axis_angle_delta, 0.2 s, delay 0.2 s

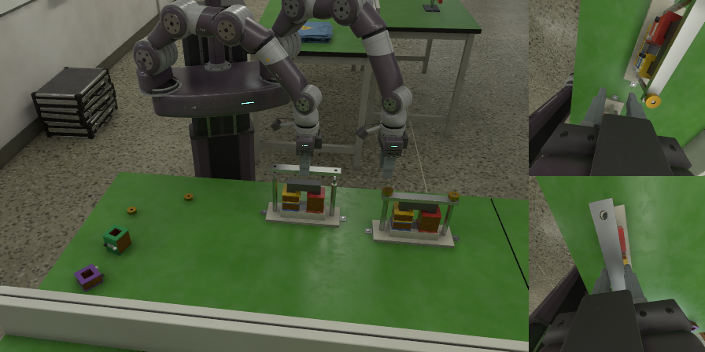R 337 210 185, 0 0 -100, 95 -31 0, 28. L 386 443 183, 0 1 -100, 98 -20 0, 39. Base. Camera 1422 -86 948, -81 13 -58, 17 98 -2

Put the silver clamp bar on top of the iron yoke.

right position: -0.2 -0.1 -0.9; gripper: 1.8
left position: 0.0 0.0 0.0
base: 0.0 0.0 0.0
